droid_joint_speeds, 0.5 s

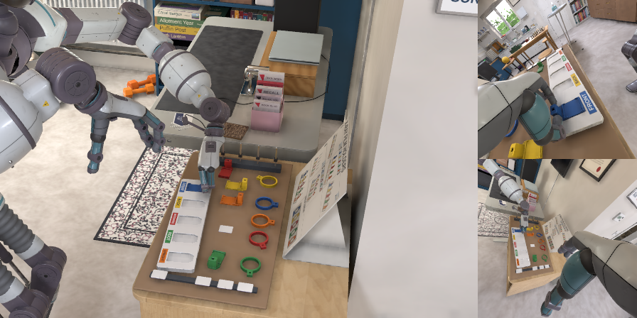R joints 82 91 -29 130 111 -74 -1, 477 -341 524, 0 0 -100, 72 70 0, 119, tips 21 -14 152, 30 130 154, 6 130 155. L joints 89 60 -95 100 -67 43 112, 602 228 33, 0 -5 -100, -5 100 -5, 15, tips 24 -33 133, 26 -83 135, 9 -54 91. Torso joints 469. Camera 739 -1412 1230, -2 84 -55, 100 4 3

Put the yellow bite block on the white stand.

[0.00, -0.01, 0.00, -0.01, -0.01, -0.01, 0.00, 0.00, 0.000, 0.000, 0.000, 0.000, 0.000, 0.000, 0.000, 0.000, 0.000, 0.10, -0.05, 0.06, -0.12, 0.09, 0.20, -0.05, 0.86, 0.000, 0.000, 0.000, 0.000, -0.002, 0.000, 0.000, 0.000, 0.000, -0.001]
